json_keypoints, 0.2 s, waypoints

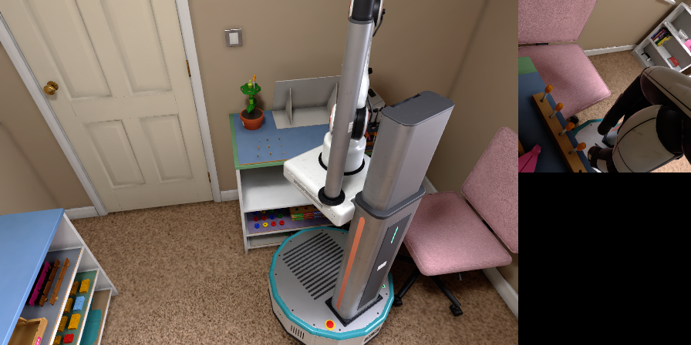R 263 -383 894, 0 1 -100, -100 -10 0, 9, tips 22 45 176, 22 88 178, 9 62 106, -14 57 94, -31 56 84. Base. Camera -574 730 1766, 64 -37 -67, -53 -85 -4
{"arm": {"points": [262.4, -385.2, 1014.3, 277.0, -382.1, 894.3, 248.6, -384.8, 894.2], "thumb": [21.6, 45.1, 176.2], "index": [21.7, 87.8, 178.5], "middle": [9.2, 62.0, 105.7], "ring": [-14.1, 57.2, 93.6], "little": [-30.6, 55.7, 84.2]}, "base": [0.0, 0.0, 0.000]}

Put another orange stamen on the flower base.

{"arm": {"points": [258.8, -389.0, 1009.2, 272.6, -387.1, 889.1, 244.1, -389.6, 889.2], "thumb": [21.7, 45.4, 176.2], "index": [21.8, 87.5, 178.2], "middle": [9.1, 62.0, 105.8], "ring": [-14.2, 57.1, 93.7], "little": [-29.8, 55.8, 83.8]}, "base": [0.1, 0.0, 0.000]}
